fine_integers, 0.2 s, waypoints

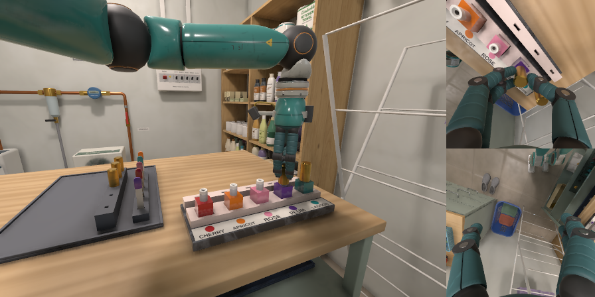R 329 -270 377, 0 0 -100, 0 100 0, 126, tips 0 -75 146, 12 74 147, -12 74 147. L 537 246 97, 1 0 -100, 93 37 1, 16, tips 0 19 145, 12 -15 147, -12 -14 147. Base. Head 45 14. Camera 174 66 239, 68 69 -25, 71 -70 0
32905,-26997,37688,22,-31408,7,12610,0,-7490,14558,1151,7369,14671,-1152,7369,14671,53693,24553,9675,17627,25962,77,1607,0,1891,14543,1151,-1501,14654,-1152,-1350,14711,0,0,0,7918,2497

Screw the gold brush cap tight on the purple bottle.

32905,-26899,37757,15,-31429,-62,12610,0,-7487,14559,1152,7360,14675,-1151,7361,14675,53797,24475,9666,23575,20698,51,0,0,906,14243,1151,-714,14443,-1151,-804,14452,16,-22,8,7896,2503
